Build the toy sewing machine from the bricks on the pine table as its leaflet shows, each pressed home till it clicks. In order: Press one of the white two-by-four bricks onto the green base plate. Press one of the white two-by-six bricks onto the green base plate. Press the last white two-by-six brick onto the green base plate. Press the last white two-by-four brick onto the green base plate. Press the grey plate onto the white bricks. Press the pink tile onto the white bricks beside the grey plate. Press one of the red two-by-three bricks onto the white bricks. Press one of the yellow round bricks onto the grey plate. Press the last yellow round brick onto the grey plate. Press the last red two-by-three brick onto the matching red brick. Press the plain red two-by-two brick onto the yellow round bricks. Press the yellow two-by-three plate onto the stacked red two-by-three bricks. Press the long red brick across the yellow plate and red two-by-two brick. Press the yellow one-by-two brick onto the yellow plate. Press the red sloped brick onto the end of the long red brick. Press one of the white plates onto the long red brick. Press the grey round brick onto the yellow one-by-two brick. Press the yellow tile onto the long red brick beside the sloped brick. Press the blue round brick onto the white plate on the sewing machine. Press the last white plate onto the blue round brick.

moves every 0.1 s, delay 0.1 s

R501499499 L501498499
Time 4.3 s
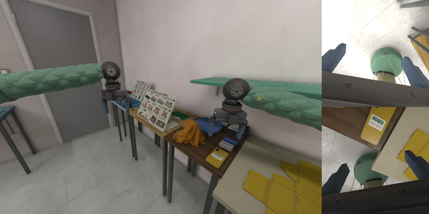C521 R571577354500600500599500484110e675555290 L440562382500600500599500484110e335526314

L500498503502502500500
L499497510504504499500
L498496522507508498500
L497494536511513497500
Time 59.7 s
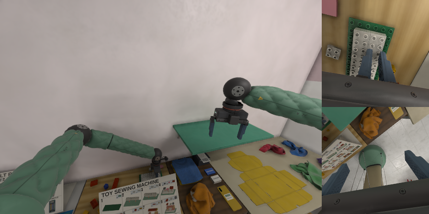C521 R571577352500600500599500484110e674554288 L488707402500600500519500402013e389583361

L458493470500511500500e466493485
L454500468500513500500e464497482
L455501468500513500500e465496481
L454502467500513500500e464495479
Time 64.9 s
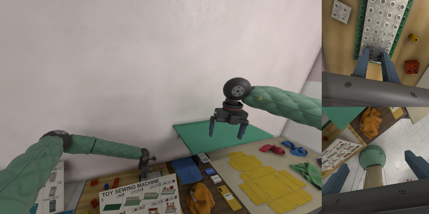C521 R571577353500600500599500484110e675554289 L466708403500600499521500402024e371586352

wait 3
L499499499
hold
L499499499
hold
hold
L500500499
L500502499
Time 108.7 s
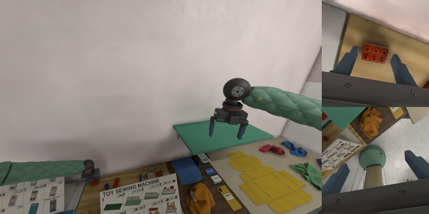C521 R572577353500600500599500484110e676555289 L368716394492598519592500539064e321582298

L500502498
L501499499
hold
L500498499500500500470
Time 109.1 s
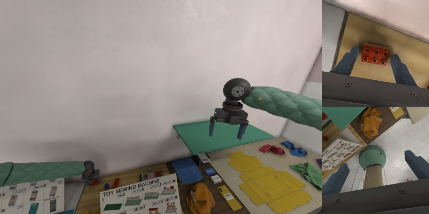C521 R572577353500600500599500484110e676555289 L368717394492598519592500539064e321583299

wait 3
L501498499
hold
hold
L502490499
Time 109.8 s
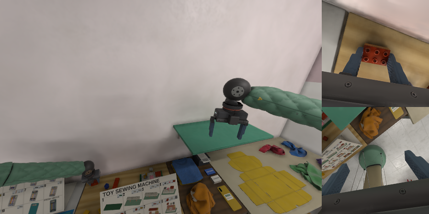C521 R572577353500600500599500484110e676555289 L368717394492598519592500539046e321583299

L505481499
L520475501500501500500e503495507
L537474502500502500500e508497516
L551480505500502500500e514503525
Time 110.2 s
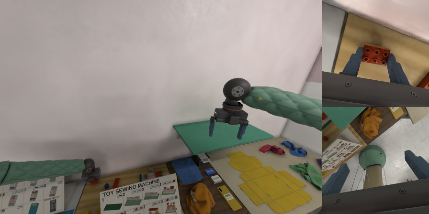C521 R572577353500600500599500484110e676555289 L371711394492598519592500538046e321581298

L558488506500502500500e518508530
L562492506500503500500e523512535
L562494506500503500500e525512536
L560494505500503500500e527510537
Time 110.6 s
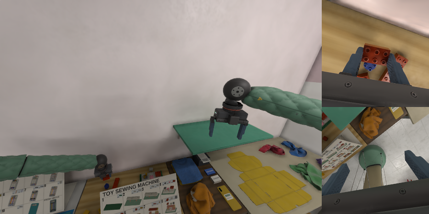C521 R572577354500600500599500484110e675555289 L395705398493598520594500535046e326582309

L560493505500503500500e530510538
L560493504500503500500e532512537
L561493505e534512537
L562493506500502500500e537511538
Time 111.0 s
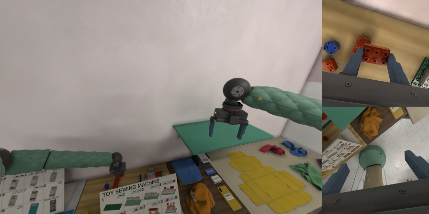C521 R571577353500600500599500484110e675555289 L421704400494598520595500531046e337586322

L561493506500503500500e539511537
L560494506501503500500e540510535
L559494505501503500500e543511534
L560493505500503500500e545511533
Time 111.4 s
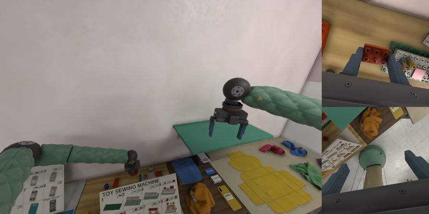C521 R571577353500600500599500484110e675554289 L447701403494598520596500527046e351590337

L561494504500503500500e548511532
L560494505500503500500e549510530
L558494505e549510527
L550498505500502499500e545509523
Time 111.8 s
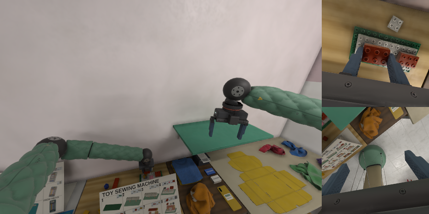C521 R571577353500600500599500484110e675554289 L473699406495598520597500523046e369593349

L536502503e536510516
L525506502501502500500
L514507500
L506505499
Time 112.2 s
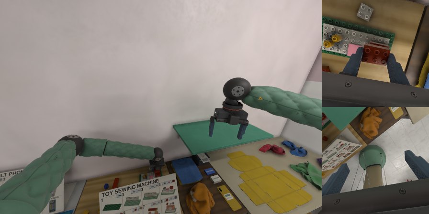C521 R571577353500600500599500484110e674554289 L490700408495598520598500521046e383596356

L500501499
hold
hold
hold
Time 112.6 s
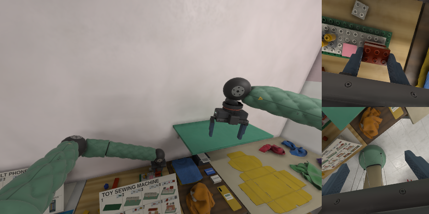C521 R571577353500600500599500484110e674554289 L492702408496598521598500520046e385597357

hold
L498499500
L497499500
hold
hold
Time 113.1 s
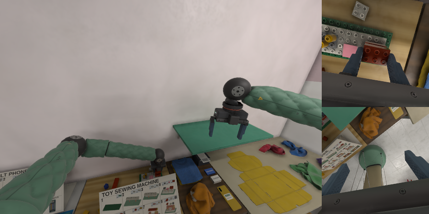C521 R571577353500600500599500484110e674554289 L491702408496598521598500520046e384597357

L499499499
hold
L499500499
L499502499
L499503499
L499503499
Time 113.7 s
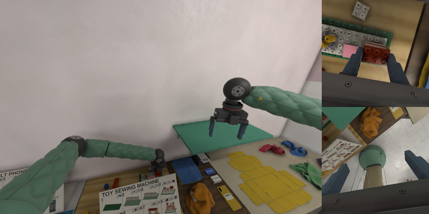C521 R571577353500600500599500484110e674554289 L491703408496598521598500520046e384598357

L499503499
L499503499
L499503499
L500504499
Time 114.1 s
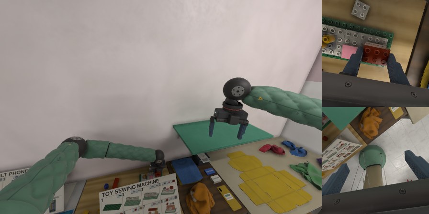C521 R571577353500600500599500484110e674554289 L491705408496598521598500520046e385599356

L499505499
L499507499
L499510499
L499511499499500500500
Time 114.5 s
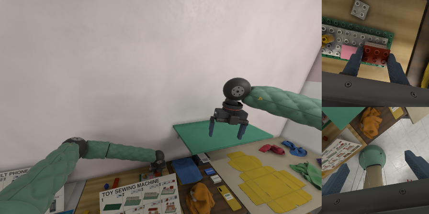C521 R571577353500600500599500484110e674554289 L491706409496598521598500520046e385600357

L499511499
hold
hold
L499505499
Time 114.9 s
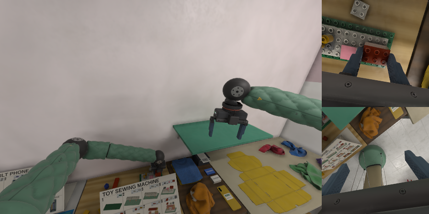C521 R571577354500600500599500484110e674555290 L492706410496598521598500520046e386601358

L499500499e505500502
L499499499e505500502
L499499498500500500510e505501502
L499499497500500500506
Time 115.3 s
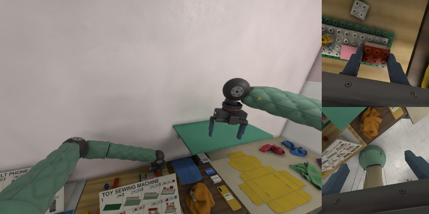C521 R571578353500600500599500484110e674555289 L491706409496598520598500520046e385600357

hold
hold
L499497500
L499491500
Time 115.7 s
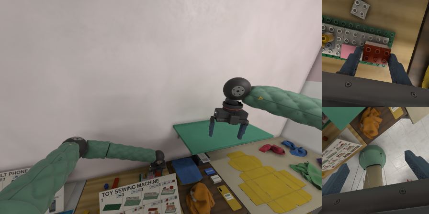C521 R571577353500600500599500484110e674554289 L491706408495598520598500520052e385599357

L498484499500501500500
L491478495499506499500
L482478490498513499500
L470485484496521500500e473484490
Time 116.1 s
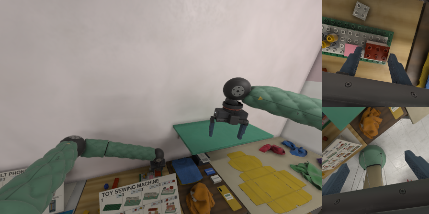C521 R571577353500600500599500484110e674554288 L490700407497598520599500516052e382596356

L462494480495528500495e470485487
L459497479495531501500e467486484
L459500477495531501500e471489484
L463499477495531502500
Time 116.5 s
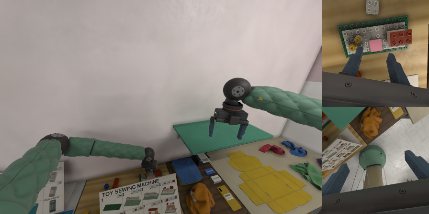C521 R571577353500600500599500484110e675554289 L476697400503599514598500478047e367589349

L468500474495531503500
L479499468495531503500
L488500466496530503500e495495497
L498505464497528504500e504497504
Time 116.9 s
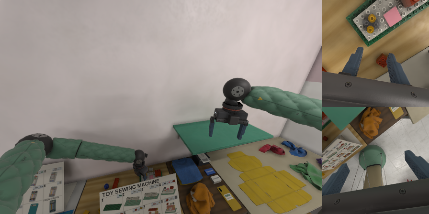C521 R571577353500600500599500484110e675554289 L463697389504600505578500437047e356584342

L504511466497523504500
L505519478498515503500
L503526488499508501500
L501524495
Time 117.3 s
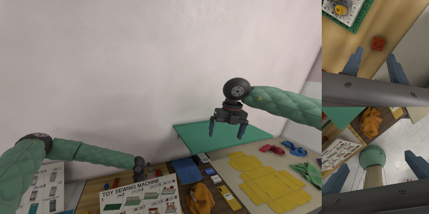C521 R571577353500600500599500484110e675554289 L463702376500600501552500414047e357585343

L500517498
L499508499
hold
hold
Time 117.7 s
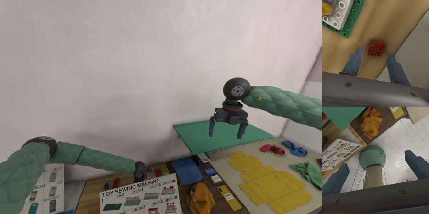C521 R571577353500600500599500484110e675554289 L463710375500600500550500413047e359589343

hold
hold
hold
L501499499
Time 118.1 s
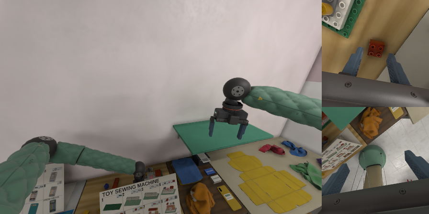C521 R571577353500600500599500484110e675554289 L463710375500600500550500413047e359589344

L501499499
hold
hold
L500502499
L500506499e509502506
